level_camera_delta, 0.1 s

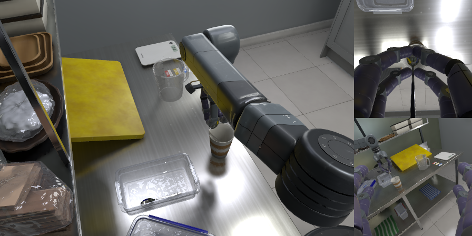R 692 458 813, -97 15 17, 21 29 93, 151, tips 22 -87 176, 22 87 176, -22 87 176, -22 -87 176. L 98 662 634, 0 100 0, -25 0 97, 0, tips 22 7 176, 22 -9 175, -22 -10 176, -22 11 176. Camera 874, -2 72 69, 100 3 0

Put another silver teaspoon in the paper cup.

R500500500 L524503515502500493500t500498498i500504499m500504499r500495498
